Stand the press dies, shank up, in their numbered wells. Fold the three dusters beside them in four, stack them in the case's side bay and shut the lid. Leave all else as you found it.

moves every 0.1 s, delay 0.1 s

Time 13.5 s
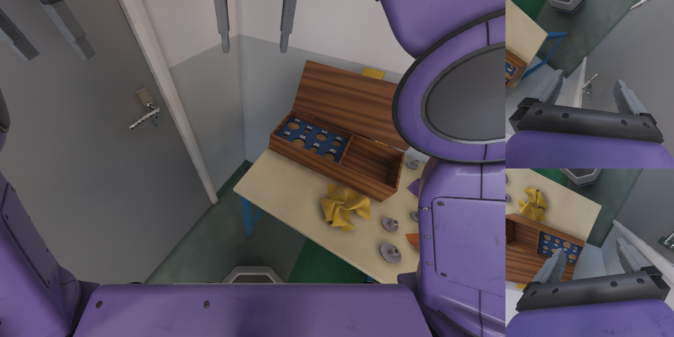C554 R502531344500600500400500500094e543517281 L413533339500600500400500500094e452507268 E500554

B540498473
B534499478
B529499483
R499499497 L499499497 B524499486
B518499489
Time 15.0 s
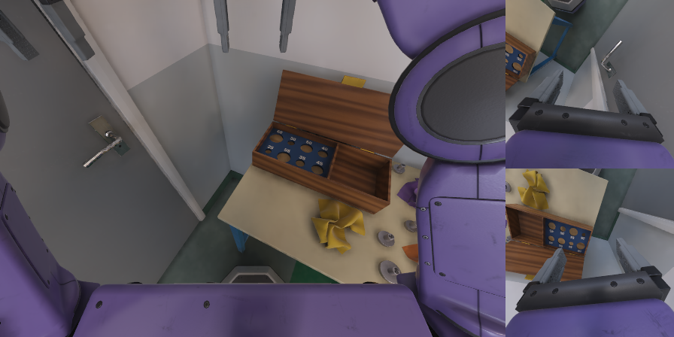C554 R502531344500600500400500500094e543517283 L413532339500600500400500500094e452507271 E500554

B500500500 E497500
E479500
E449500
E418500
E399500
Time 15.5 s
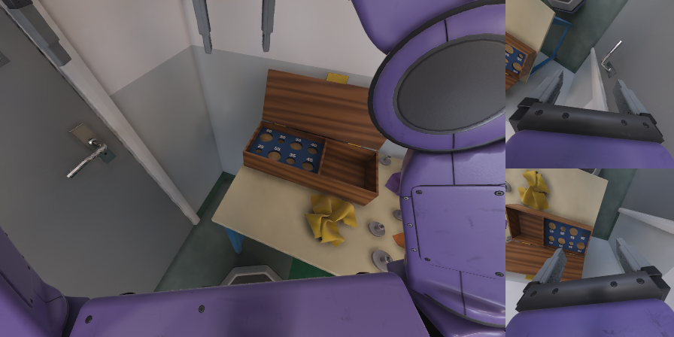C554 R489531343500600500401500489094e537517288 L402532329500600500401500489094e448507266 E493554

E400500
E422500
hold
hold
hold
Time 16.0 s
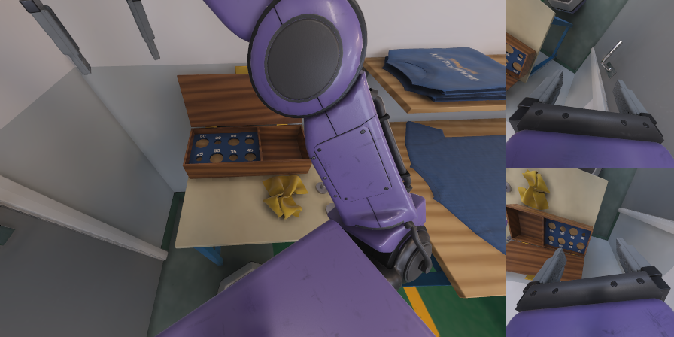C554 R447531330500600500413500450094e513517298 L372532282500600500413500450094e440508242 E470554

hold
hold
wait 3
Re503495500 L500497500
R500501500e506490501 L500494500
Re510484501 L500490500e500490500
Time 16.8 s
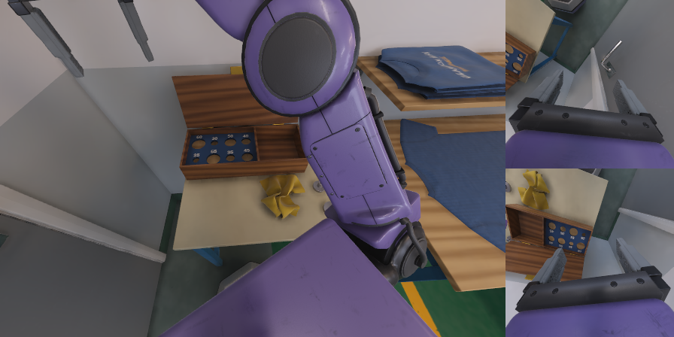C554 R444532328500600500415500448094e512517298 L371532278500600500415500448094e440508241 E469554

Re511481502 L501488500e500488500
Re512477502 L501485500e501484500
Re513475502 L500482500e501482500
Re513472502 L500479500e500479500
Re512472503 L500477500e500477500
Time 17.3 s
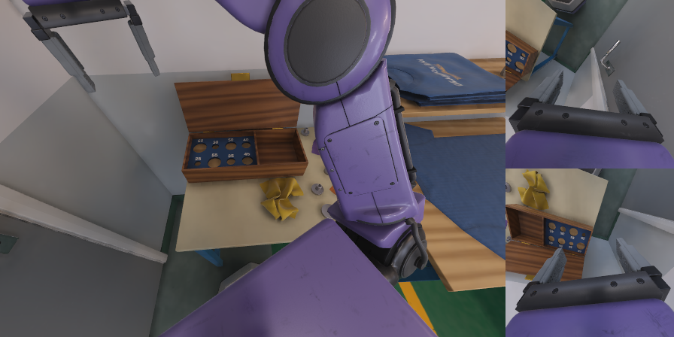C554 R444537328500600500415500448094e516514299 L371532278500600500414500448094e440507241 E469554

Re512471503 L500476500e500476500
Re510471503 L500475500e500475500
Re509472503 L500475500e500475500
Re508473504 L500475500e500475500
Re507474504 L500475500e501475500
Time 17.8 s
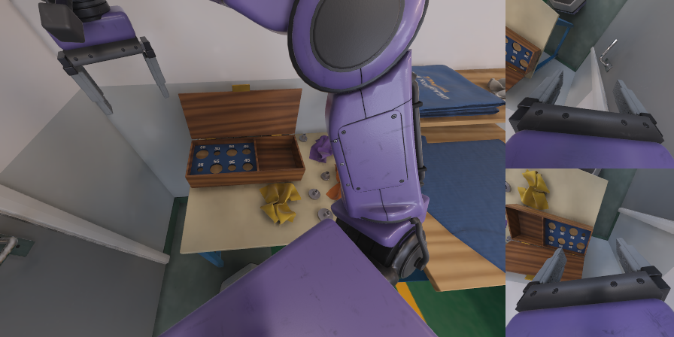C554 R444549329500600500415500448094e521513300 L371532279500600500415500448094e440509241 E469554

Re506475504 L500476500e501476501
Re505477503 L501478500e501478501
Re504480503 L501480500e501480500
Re503483502 L500483500e500483500
R500499500e502486502 L500485499e500485500
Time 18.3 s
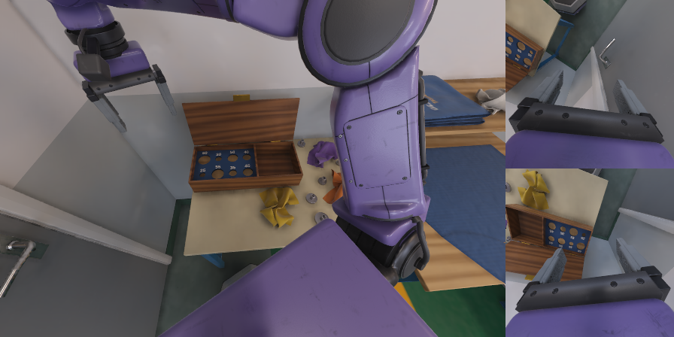C554 R444560329500600500415500448094e524513302 L371532279500600500414500448094e440508241 E469554

Re501489501 L500489499e500489500
L500492500e500492500
hold
hold
hold
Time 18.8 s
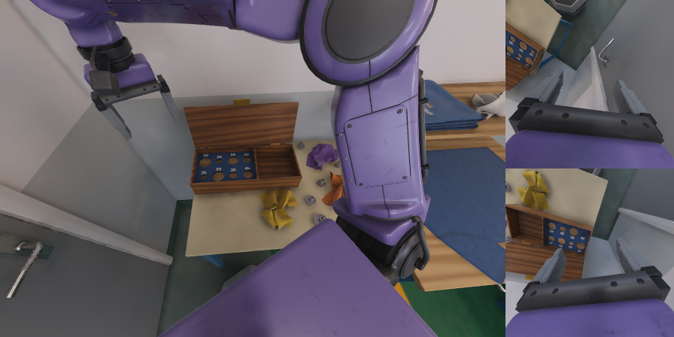C554 R444564329500600500415500448094e524512303 L371533279500600500414500448094e440508241 E469554

R504504503500501500500
R510511507501502500497
R518522514501504500500
R525530520502505501495
R530536524502506501500
R532539526502506501500
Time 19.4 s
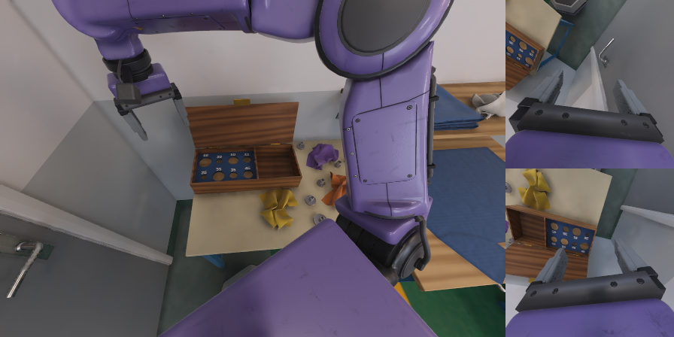C554 R450571333500600501412500452088e529511305 L371533279500600500415500448094e440508241 E469554

R532540526502506501500e523503515
R531541525502506501495
R531540525502507501500
R531540525502507500500
R532540526502507500500
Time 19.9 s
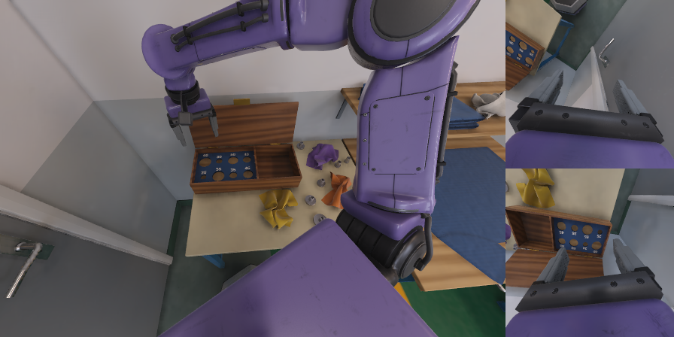C554 R464589344498600504408500460083e539512310 L371532278500600500415500448094e440507241 E469554

R532540526502506500495
R532540526502506501500e514509515
R531539525502507501500e513510515
R529537523502506501500
R526533521502506501497
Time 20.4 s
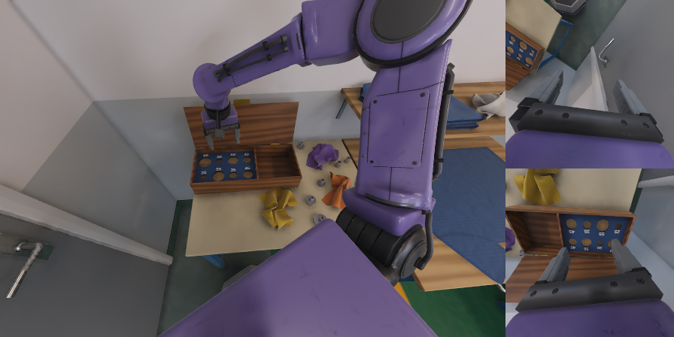C554 R478607356498600507405500470078e545515316 L371532278500600500414500448094e440508241 E469554

R519525515
R513516510501503500500
R506507505
hold
hold
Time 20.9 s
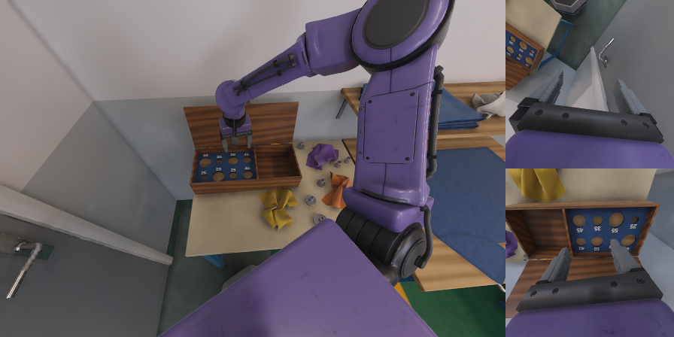C554 R486618363498600509403500476075e547518320 L371532278500600500415500448094e440507241 E469554

R500500500
hold
R501500500
R507501499
R516503498501501500497
R531505497501502500500
R543507496501504500500e531494493
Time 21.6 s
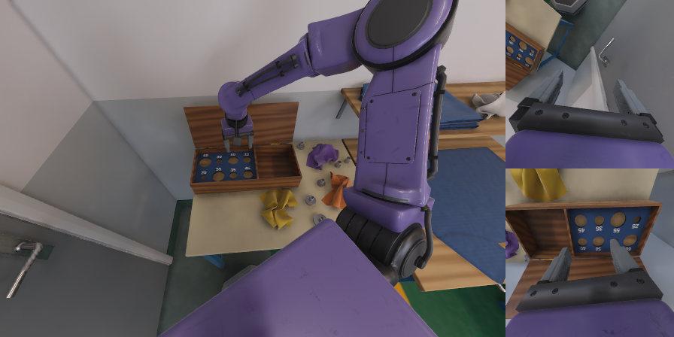C554 R488619363498600509403500476073e549518319 L371532278500600500415500448094e440508241 E469554

R552508495501504500500
R556509495501504500497
R557509495501504500500
R556510494501505500500
R556510494501505499500e534498483
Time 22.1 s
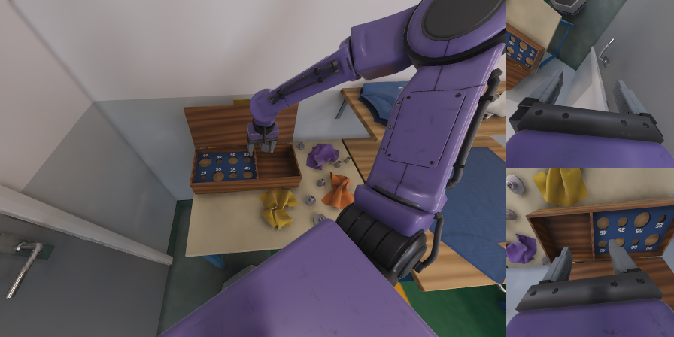C554 R511623361497599511402500482069e564515315 L371533278500600500414500448094e440508241 E469554

R556510494501505499496e534500482
R556510494501504499500e513490478
R557510494501504500500e484479475
R557509495501504499500e468475477
R556508496502505499496e474483484
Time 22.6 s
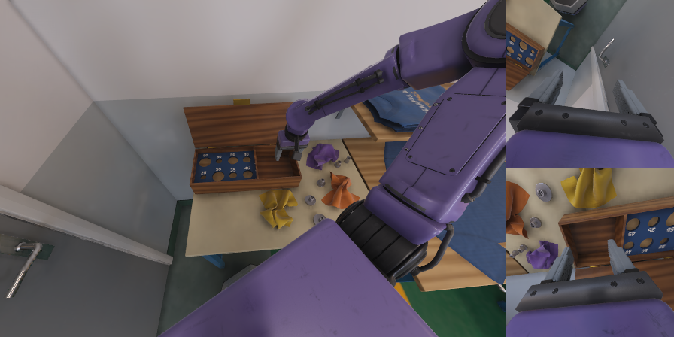C554 R536627358498599513401499489065e573512305 L371532279500600500414500448094e439508241 E469554

R555512497502505499500e491494494
R555517499502505499495e506503502
R553524500501505500500e514510511
R550530501500505500496e518515517
R547534502500505500500e520520522
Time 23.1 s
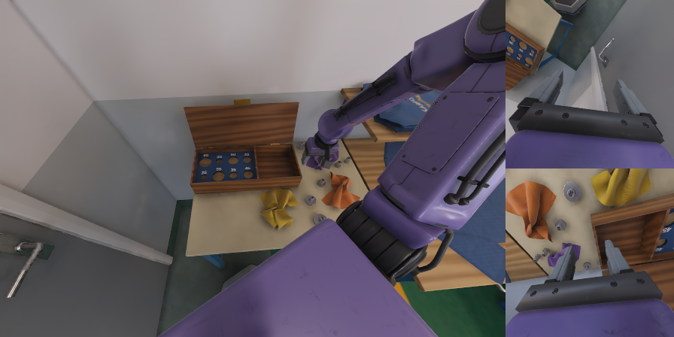C554 R559633357499599516400500496056e571509303 L371533279500600500415500448094e440508241 E469554

R543536503500505499496e521524523
R539535503500504499500
R534531503500504499500
R526524502
R518516501500502499500
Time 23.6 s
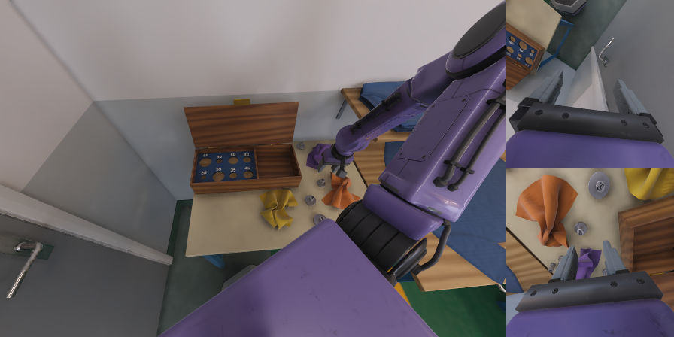C554 R581649358500599515400500504048e581520312 L371533278500600500415500448094e440508241 E469554

R509508501
hold
hold
hold
hold
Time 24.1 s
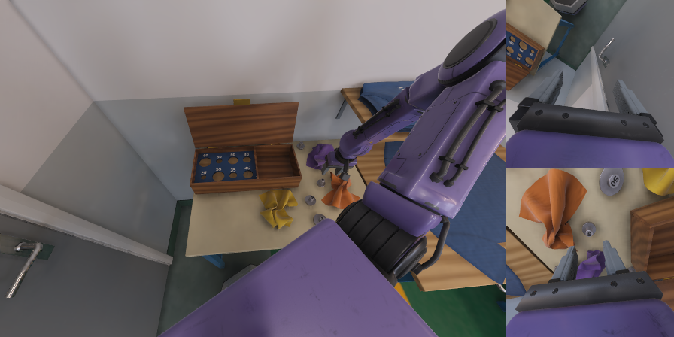C554 R585654358501599515400500506048e583523314 L371532278500600500415500448094e440508241 E469554

R500506501500500500497
R500514502500500500495
R501527505
R501537507
R501542506
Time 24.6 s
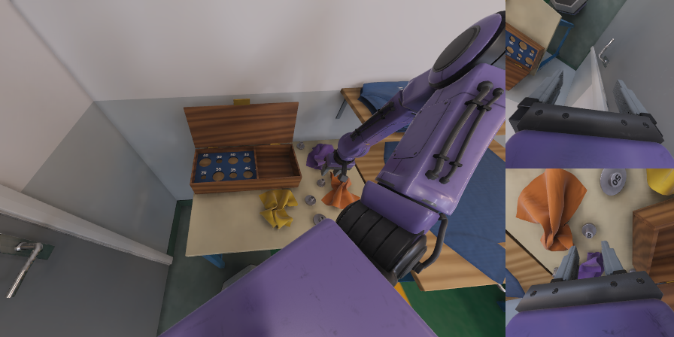C554 R585658359501599515400500506043e582527318 L371532279500600500415500448094e440508241 E469554

R501540505500500501500
R501533502
R500526500
R500519499
R500512500
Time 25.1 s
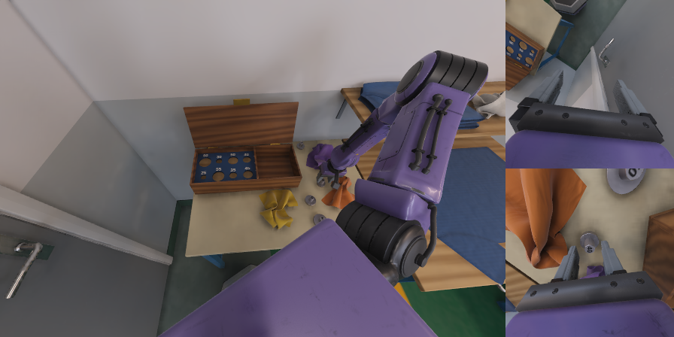C554 R586674361501599515400500506043e583540328 L371532278500600500415500448094e440508241 E469554

R500506500
R500502500
hold
hold
R500500500500500500460
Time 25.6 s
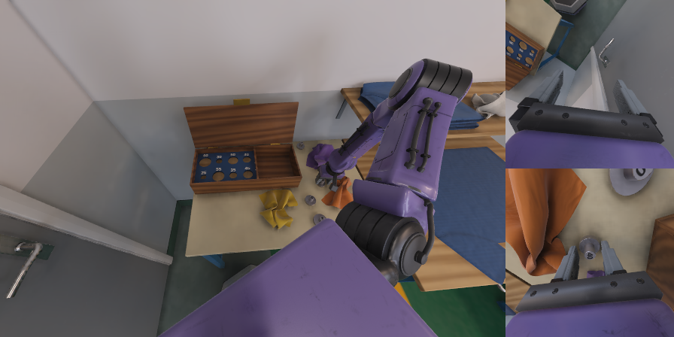C554 R586678361500599515400500506043e583543329 L371532278500600500415500448094e440508241 E469554

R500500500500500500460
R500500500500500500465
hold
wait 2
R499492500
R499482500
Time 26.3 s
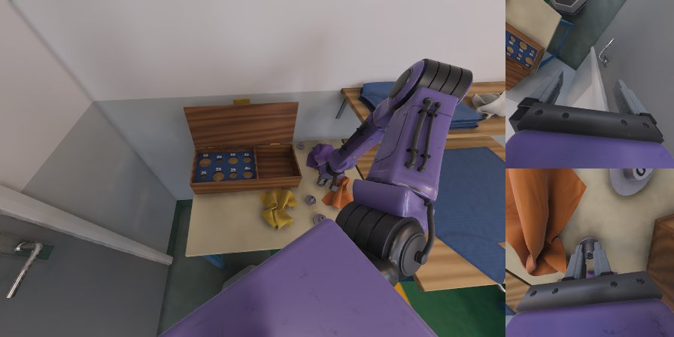C554 R586678361500599515400500506019e583543329 L371532278500600500415500448094e440508241 E469554

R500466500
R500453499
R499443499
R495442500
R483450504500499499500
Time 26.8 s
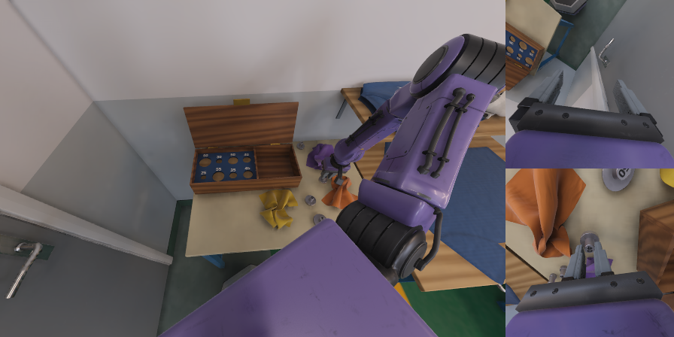C554 R585663361500599516400499506020e583531321 L371532278500600500415500448094e440508241 E469554

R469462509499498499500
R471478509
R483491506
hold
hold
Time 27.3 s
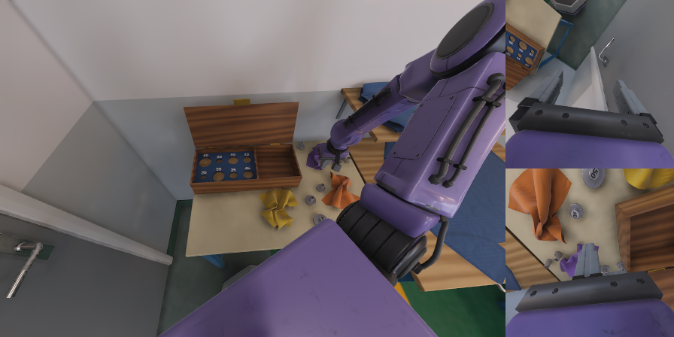C554 R577647364501599515400501504000e577519314 L371533278500600500415500448094e440507241 E469554

R502501499500500500510
R502505497499499500508
R503511494498499500510
R507520490496498500500
R511529486494497500515
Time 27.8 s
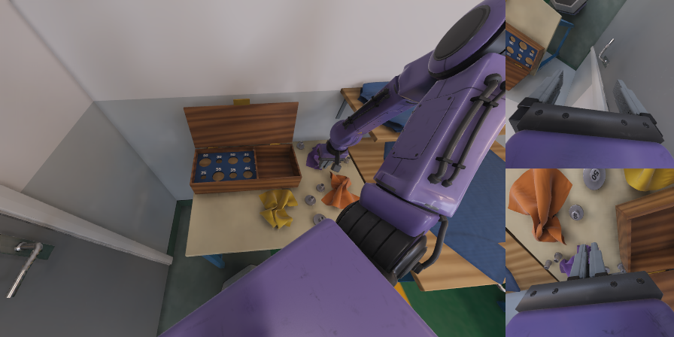C554 R577649363501599514400501503021e577521315 L371532279500600500415500448094e440508241 E469554

R514535483492496500500
R514538482492496501510
R512537484493496501500
R509535487495497500500
R506532491497498500500
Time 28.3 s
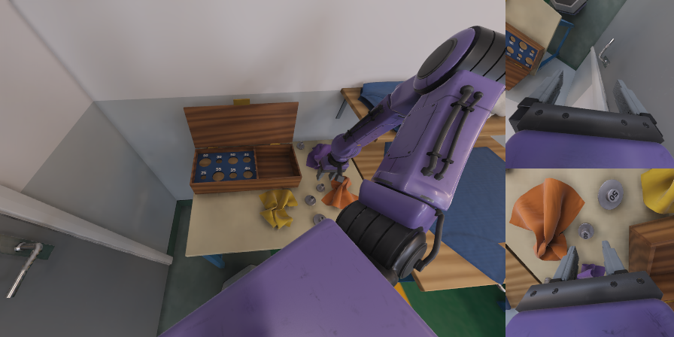C554 R582664356500600503400500498046e583532322 L371532278500600500415500448094e440508241 E469554

R503529495
R501525499
R500522500
R500516500
R500511500
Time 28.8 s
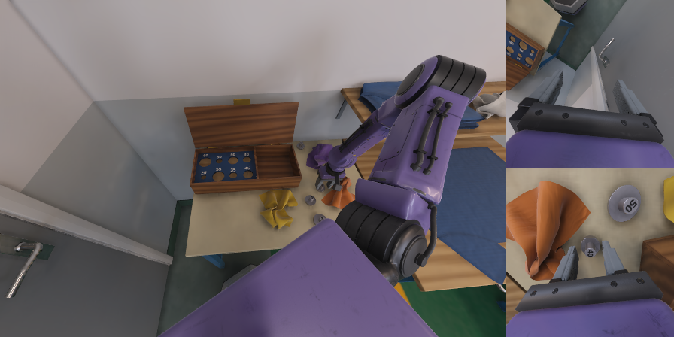C554 R584677354500600500400500496046e584542328 L371532278500600500415500448094e440508241 E469554

hold
hold
hold
R500500500500500500460
R500500500500500500460
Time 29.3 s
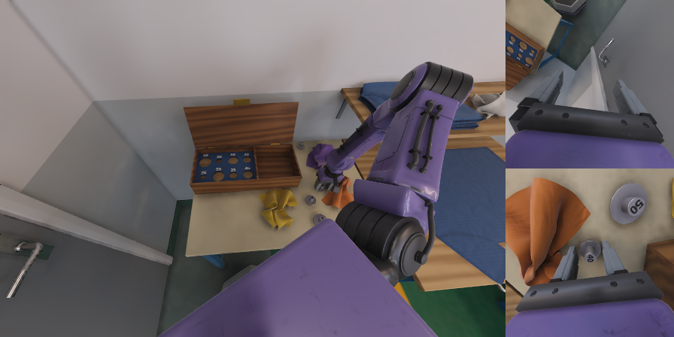C554 R584680354500600500400500496046e584545329 L371532278500600500415500448094e440508241 E469554

R500500500500500500465
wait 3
R500497500
R500494500
R500488500
R499484499
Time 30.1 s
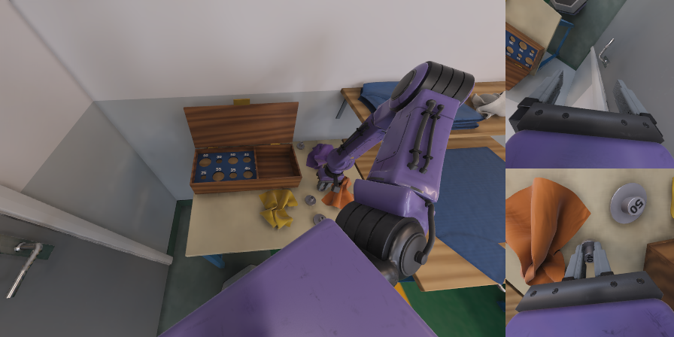C554 R584680354500600500400500496019e584544329 L371532278500600500415500448094e440508241 E469554

R499481499
R500482500
R500486500
R500491500
hold
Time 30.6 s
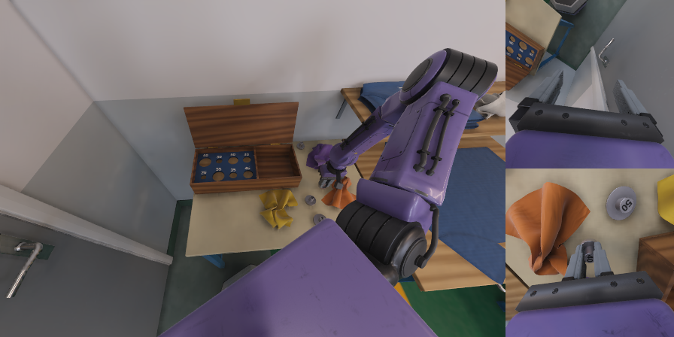C554 R584672354500600500400500496019e584538326 L371533278500600500415500448094e440508241 E469554

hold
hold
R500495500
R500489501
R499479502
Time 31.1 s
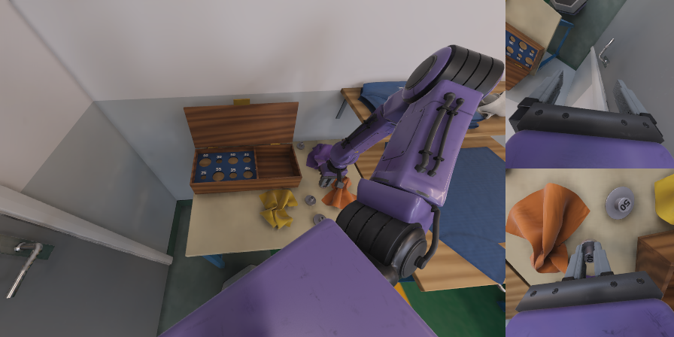C554 R584671354500600500400500496019e584537325 L371532278500600500415500448094e440508241 E469554

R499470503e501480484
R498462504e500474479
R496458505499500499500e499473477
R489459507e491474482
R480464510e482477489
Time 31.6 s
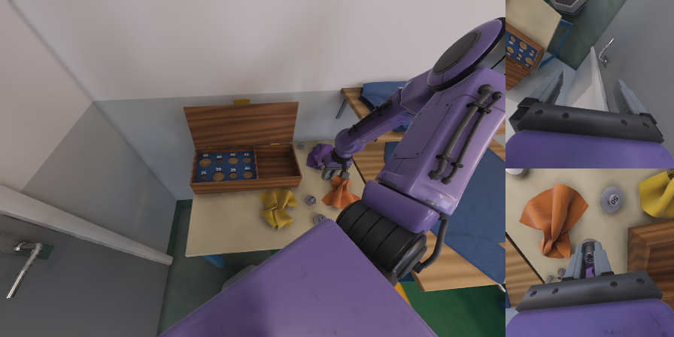C554 R583655356500600500400500496020e584527318 L371532279500600500415500448094e440508241 E469554

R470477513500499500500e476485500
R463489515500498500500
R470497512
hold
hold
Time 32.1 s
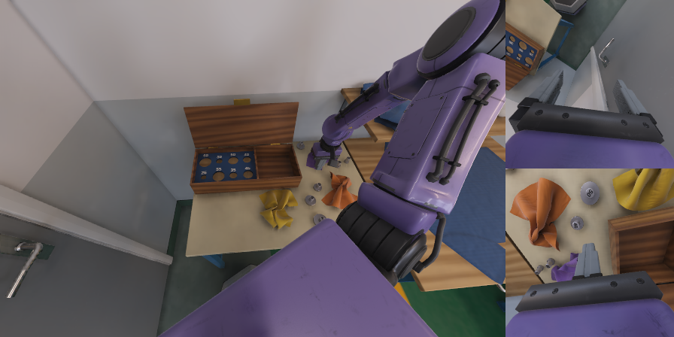C554 R571648361501600500400501494000e575521317 L371533278500600500414500448094e440508241 E469554

R501500499
R501501499500500500510
R503505498500500500508
R506511496500499500517
R513521492
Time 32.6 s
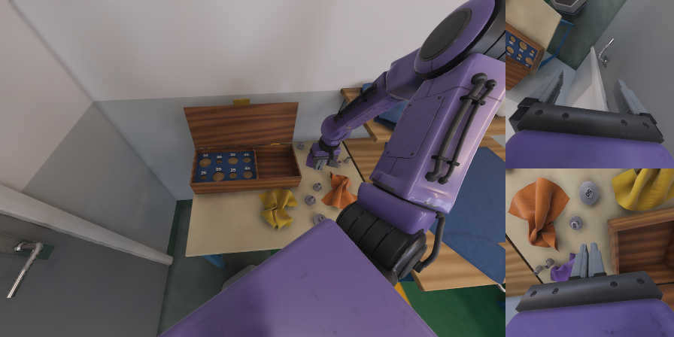C554 R570649361501600500400501494006e574521318 L371533278500600500415500448094e440508241 E469554

R518529489500498500527
R522535487
R521537487500498501504
R516536490
R510533493
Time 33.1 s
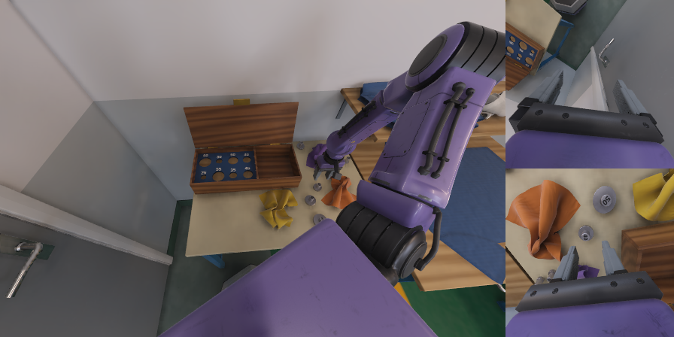C554 R578663356500600499400500492045e579529323 L371533278500600500415500448094e440508241 E469554

R505530497
R502528498
R500526500501500500500
R500522500
R500517500
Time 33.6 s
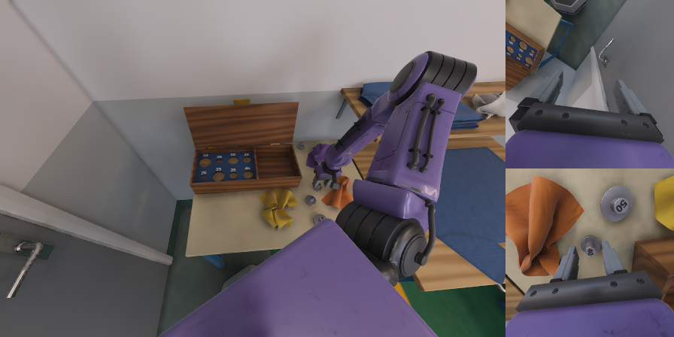C554 R580675355500600500400500491045e581540329 L371533278500600500415500448094e440508241 E469554

R500510500
R500505500
hold
hold
R500500500500500500460
R500500500500500500460
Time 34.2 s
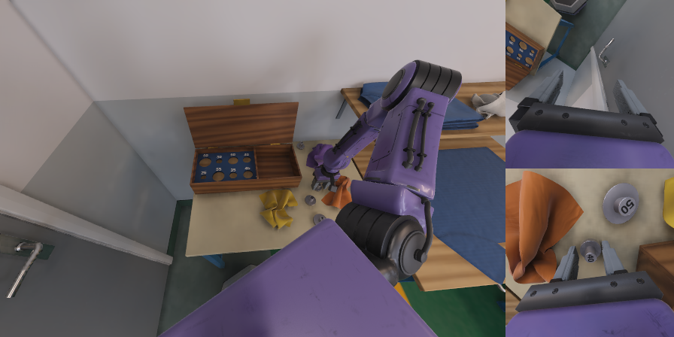C554 R580680355500600500400500491045e581544331 L371533278500600500415500448094e440508241 E469554

R500500500500500500460
R500500500500500500481
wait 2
R500498500
R500496500
R500492499
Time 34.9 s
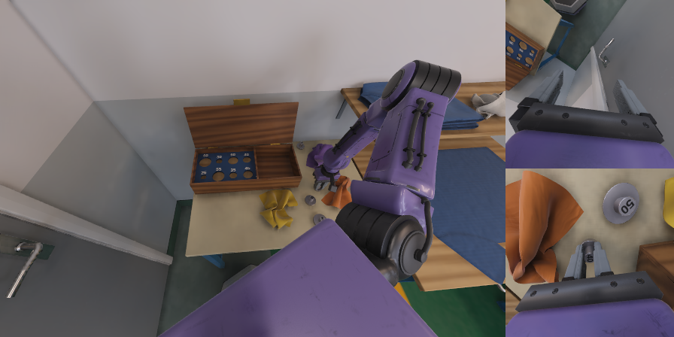C554 R580680355500600500400500491019e580544331 L371533278500600500415500448094e440508241 E469554

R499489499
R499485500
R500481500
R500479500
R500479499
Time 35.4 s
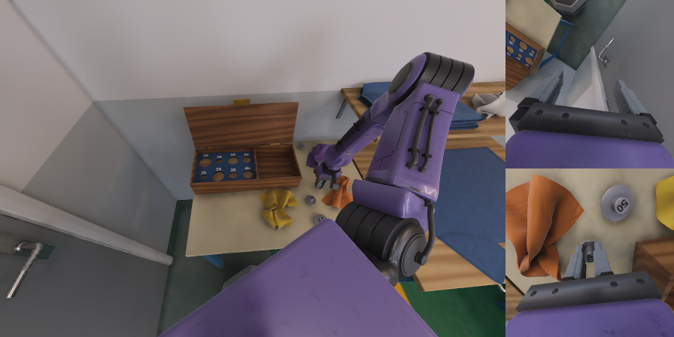C554 R580675355500600500400500491019e581540329 L371533278500600500415500448094e440508241 E469554

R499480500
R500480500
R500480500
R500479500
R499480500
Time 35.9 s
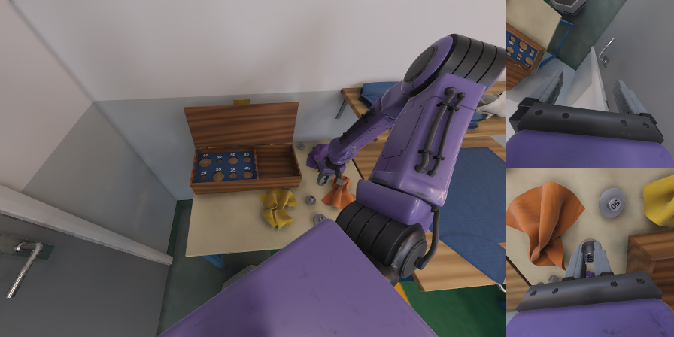C554 R580666355500600500400500491019e581532324 L371533278500600500415500448094e440508241 E469554

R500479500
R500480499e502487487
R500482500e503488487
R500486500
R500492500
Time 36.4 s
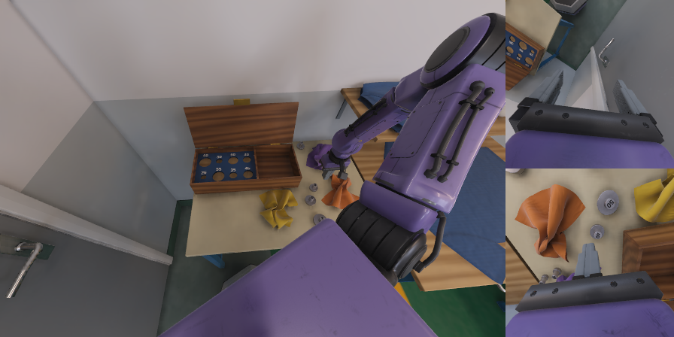C554 R580657355500600500400500491000e581526318 L371533279500600500415500448094e440508241 E469554

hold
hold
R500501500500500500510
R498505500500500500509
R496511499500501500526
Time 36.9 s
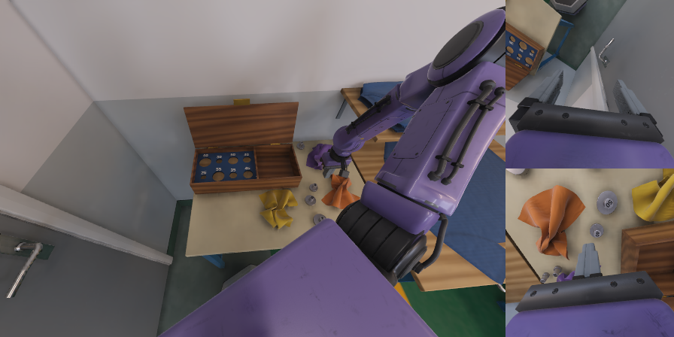C554 R580655355500600500400500491002e581524317 L371533278500600500415500448094e440508241 E469554

R493520499500502500500
R490529499500503500520
R489535499500503500500
R490536499500503500500
R494533499
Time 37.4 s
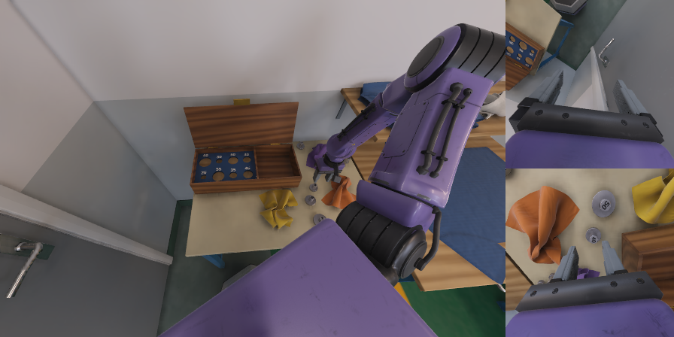C554 R577663354500600500400500494045e578531324 L371532278500600500415500448094e440508241 E469554

R497531499
R499527499
R499524500
R500517500
R500511501
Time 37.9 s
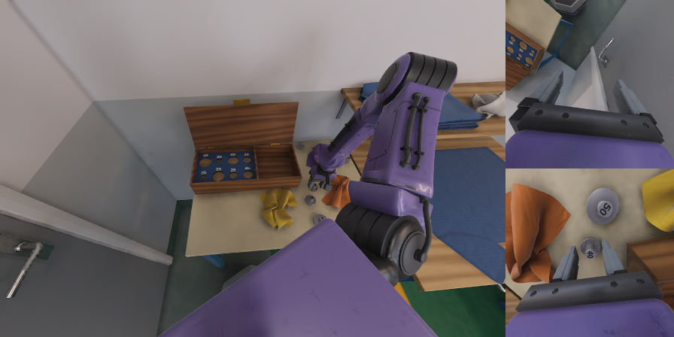C554 R575678354500600500400500496045e576542332 L371532279500600500415500448094e440508241 E469554

R500505500
hold
hold
hold
R500500500500500500460
